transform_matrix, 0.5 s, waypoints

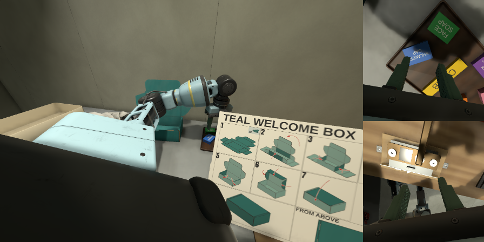R 338 -213 1049, 0 1 -100, 0 -100 -1, 50. L 438 551 891, -4 11 -99, 100 7 -4, 46. Base. Head 77 30. Camera 169 88 1214, 19 85 -50, 98 -22 0
right matrix: 1.000 0.000 0.002 0.338 0.000 -1.000 0.008 -0.213 0.002 -0.008 -1.000 1.049; gripper: 0.050
left matrix: -0.069 0.997 -0.045 0.438 0.991 0.073 0.111 0.551 0.114 -0.037 -0.993 0.891; gripper: 0.046
base: 0.000 0.000 0.000
head: 1.351 0.521

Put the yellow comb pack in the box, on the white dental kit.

right matrix: 1.000 0.000 0.002 0.339 0.000 -1.000 0.009 -0.213 0.002 -0.009 -1.000 1.049
left matrix: 0.455 0.890 -0.005 0.506 0.890 -0.455 -0.005 0.505 -0.007 -0.002 -1.000 0.873
head: 1.348 0.521
